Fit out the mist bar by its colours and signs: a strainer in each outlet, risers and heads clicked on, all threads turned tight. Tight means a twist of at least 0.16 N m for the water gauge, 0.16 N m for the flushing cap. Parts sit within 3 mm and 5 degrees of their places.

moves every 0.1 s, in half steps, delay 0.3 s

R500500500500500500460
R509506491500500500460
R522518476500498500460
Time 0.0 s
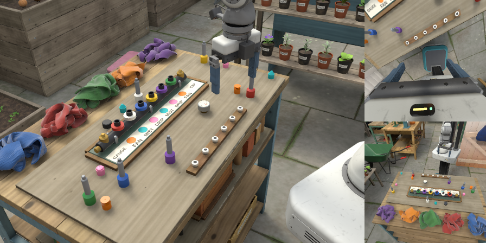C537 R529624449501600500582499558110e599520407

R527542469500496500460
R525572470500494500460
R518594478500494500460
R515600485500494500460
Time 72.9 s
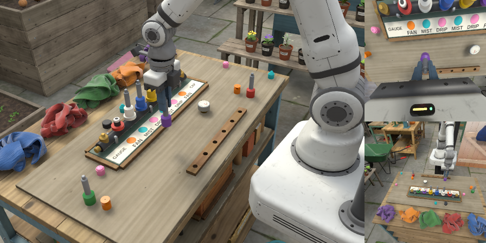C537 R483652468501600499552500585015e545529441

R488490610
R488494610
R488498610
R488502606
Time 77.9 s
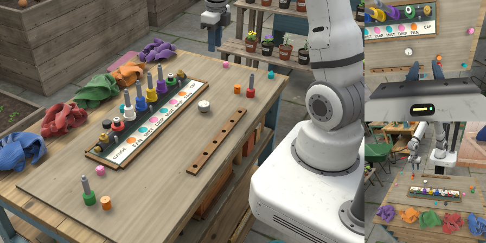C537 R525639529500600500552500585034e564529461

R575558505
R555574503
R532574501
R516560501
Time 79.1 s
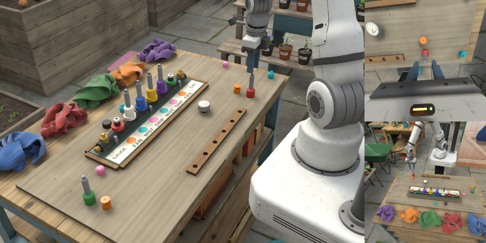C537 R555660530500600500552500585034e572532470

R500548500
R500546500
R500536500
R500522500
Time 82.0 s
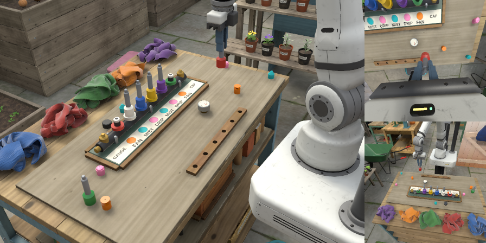C537 R524633515501600500552499585014e568524449

R403500453
R401500453
R401500453
R403502453
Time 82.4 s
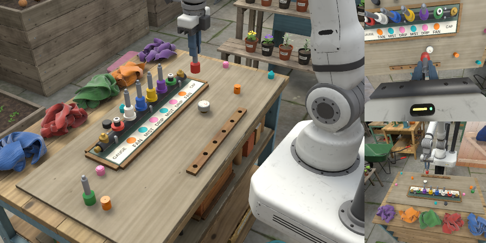C537 R503631504501600500552499585014e561525448

R403500453
R403500453
R403500453
R403502453
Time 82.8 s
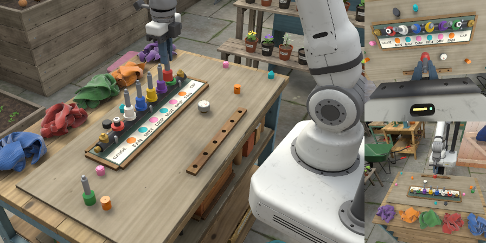C537 R482632494501600500552499585014e551528448

R403504453
R409518454
R420536459
R443562471
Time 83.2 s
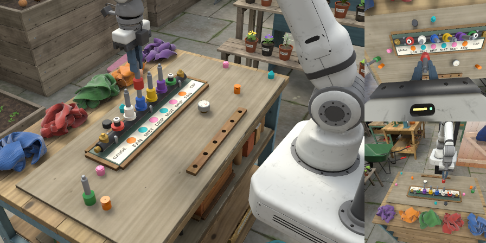C537 R461632484501600500552499585014e539533447

R468578485
R489572495
R498554498
R502528500
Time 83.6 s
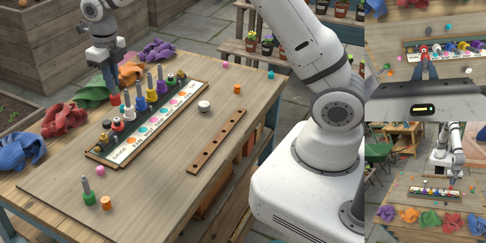C537 R446642476501600500552499585014e526542446

R502508500
hold
hold
R500508500
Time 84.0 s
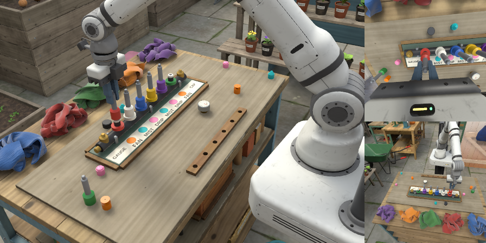C537 R445652475501600500552500585014e521546447

R500518500
R500530500
R500534500
R500530500
R500526500
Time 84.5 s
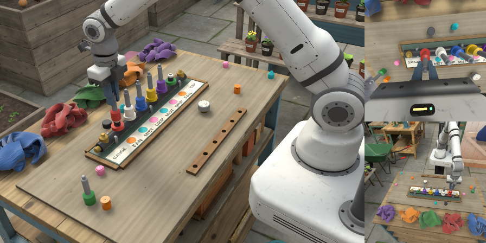C537 R445654475501600500552500585014e520547448

R500524500
R500532500
R500534500
R502530500
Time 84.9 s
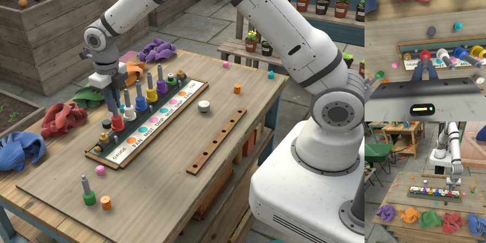C537 R445659475501600500552500585014e518549448

R502516500
R502500500
R502496500
hold
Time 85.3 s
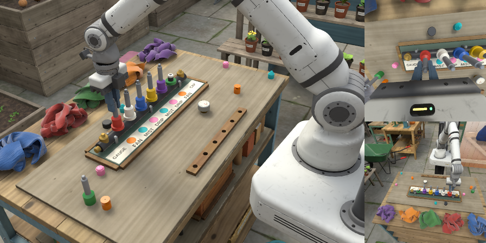C537 R445659475500600500552500585014e518549448

hold
R502496500500500498520
hold
hold
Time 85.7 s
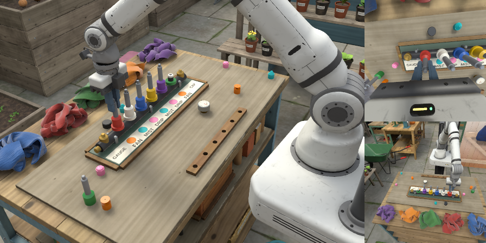C537 R445659475500600500552500585014e518548448

hold
hold
hold
R500486500
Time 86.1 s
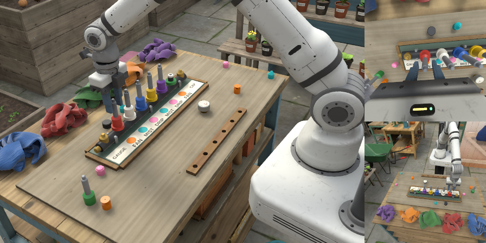C537 R445659475501600500552499585034e518548448

R500464500
R500440498
R500420496
R496418482
R492432459
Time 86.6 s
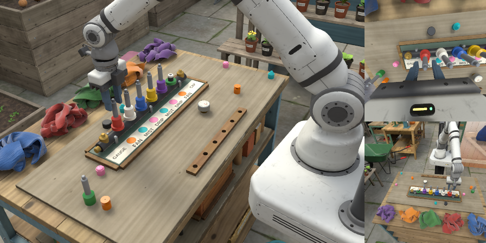C537 R445655475501600500552499585034e519547448

R488458433
R484480411
R483494401
R482498397498500500500
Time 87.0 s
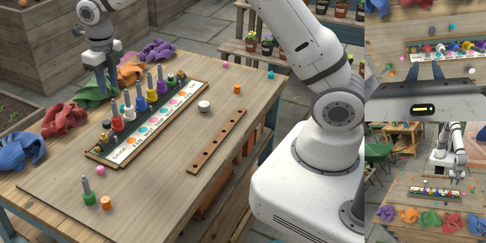C537 R444639471501600500553499585034e525542444

R484502397
R485504399
R483508399
R483516401
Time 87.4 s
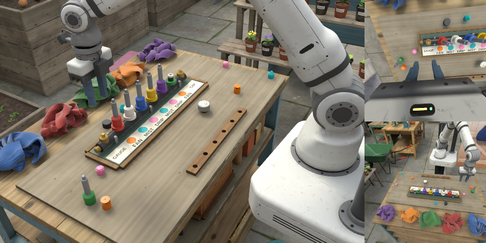C537 R440636451501600500552499585034e524540435

R483532407
R486548417
R490564435
R492578453
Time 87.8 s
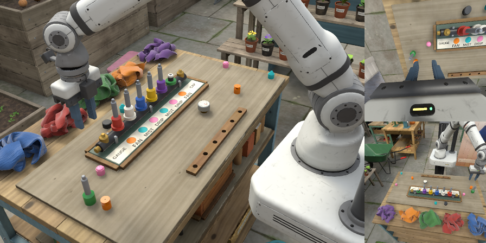C537 R437638429501600500553499585034e522541426

R495576472
R499562486
R500538496
R500514500
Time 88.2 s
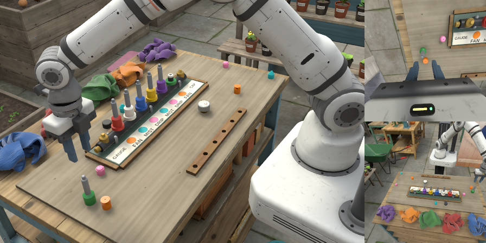C537 R435652414501600500552499585034e516547419

hold
hold
hold
R500514498
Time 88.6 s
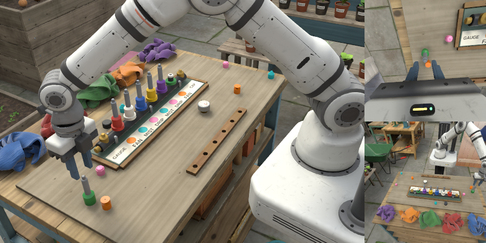C537 R434661412501600500552500585034e512551418

R500530498
R498544500
R498548500
R500542500
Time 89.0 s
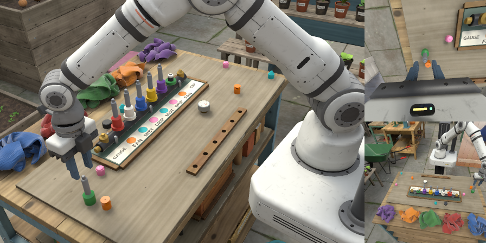C537 R435662412501600500552500585034e512551418

R502530500
R502514500
hold
hold
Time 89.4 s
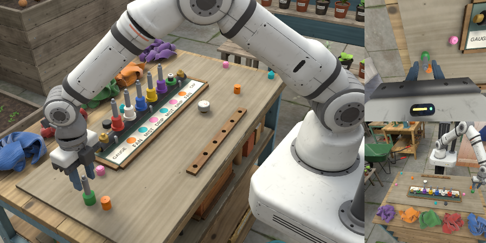C537 R434671412501600500552500585034e508555418

R500500500500500500466
hold
hold
hold
hold
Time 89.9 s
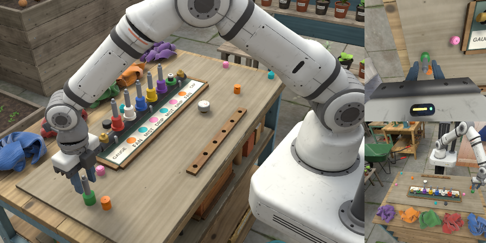C537 R434673412501600500552500585034e507556418

hold
hold
hold
hold
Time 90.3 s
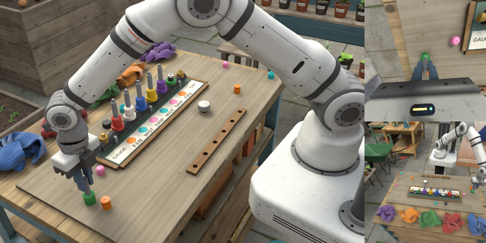C537 R434673412501600500552500585015e507556418

hold
R500476500
R502448502
R505420508
R508406517
R511402529
